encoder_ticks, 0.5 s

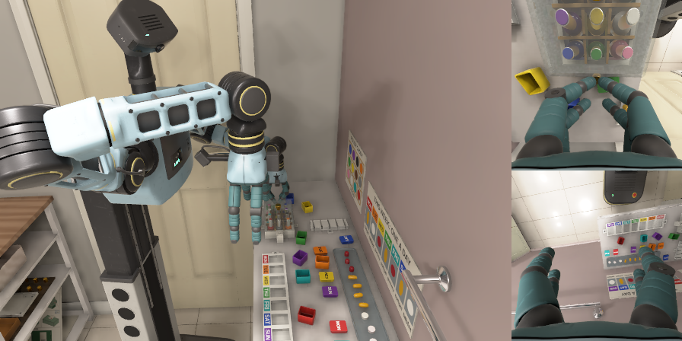R joints -2 122 23 118 -53 91 126, 364 -304 456, 0 0 -100, 0 100 0, 112, tips 19 -66 131, 19 66 131, -19 66 131, -19 -66 131. L joints -17 49 -2 113 46 -87 26, 339 369 66, 0 0 -100, -99 -13 0, 2, tips 19 9 131, 19 -9 131, -19 -17 131, -19 16 131. Torso joints 864. Base. Camera 471 -840 831, -15 87 -46, 99 14 -5
2020,3434,2313,3390,1448,3082,3479,112,19,-66,131,19,66,131,-19,66,131,-19,-66,131,1850,2611,2029,3331,2568,1061,2342,2,19,9,131,19,-9,131,-19,-17,131,-19,16,131,864,0,0,2048

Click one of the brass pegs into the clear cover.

2019,3435,2314,3390,1448,3081,3479,112,19,-66,131,19,66,131,-19,66,131,-19,-66,131,1853,2607,2023,3319,2564,1069,2337,3,19,9,131,19,-10,131,-19,-17,131,-19,17,131,864,0,0,2048
